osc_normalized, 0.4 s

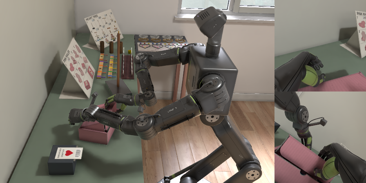R 495 -39 894, 59 -9 -80, 79 -12 60, 37, tips 15 22 124, 21 74 125, 4 74 125, -12 72 122, -27 72 109. L 662 -30 847, -3 -64 -77, -99 14 -8, 19, tips 15 -31 123, 21 -66 126, 4 -65 125, -12 -66 121, -28 -68 109. Base. Camera 379 1283 1755, -1 -87 -49, -100 -1 4

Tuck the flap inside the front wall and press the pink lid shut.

[-0.004, 0.002, -0.023, 0.003, 0.006, -0.003, 0.56, 0.000, 0.000, 0.000, 0.000, 0.000, 0.000, 0.000, 0.000, 0.000, 0.000, -0.007, 0.000, 0.000, 0.000, 0.000, 0.000, 0.000, 0.000, 0.000, 0.000, 0.000, 0.48, 0.000, 0.016, 0.010, 0.000, 0.000, 0.000, 0.000, 0.000, 0.000, 0.000, 0.000, 0.000, 0.000, 0.000, 0.000, 0.000, 0.000, 0.000]
